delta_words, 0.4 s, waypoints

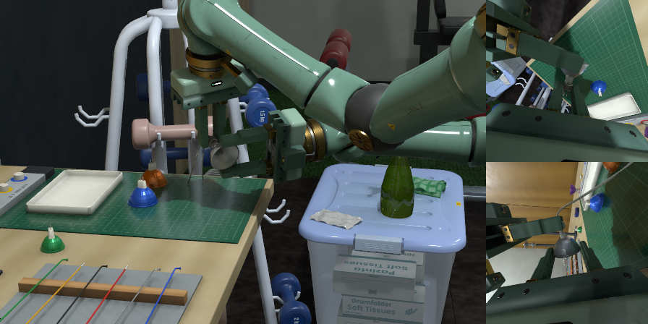R -30 364 1101, -94 6 -34, -5 95 30, 48. L -58 343 1139, -2 97 25, -88 10 -46, 16. Camera 454, -1 32 95, 100 2 0

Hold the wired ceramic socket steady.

R left 3 up 1 away 3 cw 3 tipleft 1 close 10 L right 1 down 2 near 2 tipnear 1 close 16
